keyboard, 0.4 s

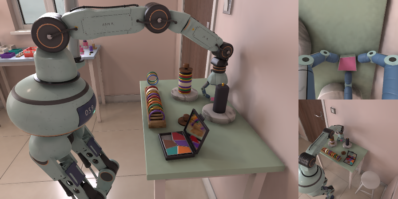R 323 488 932, 0 100 0, 87 0 -50, 47, tips 0 -31 133, 27 16 133, -27 16 133. Base. Camera 494, -1 46 89, 100 2 0

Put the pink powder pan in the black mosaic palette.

> f1 x16 thumb 0 7 0 index -5 -3 0 middle 4 -2 0
